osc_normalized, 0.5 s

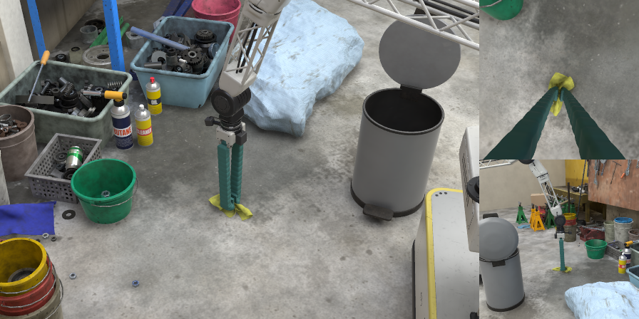R 423 840 27, 1 1 -100, 91 -42 0, 4. Camera -1103 505 1460, 76 15 -63, 20 -98 0

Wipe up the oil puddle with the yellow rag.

[0.307, 0.102, -0.004, 0.000, 0.000, 0.003, 0.94]
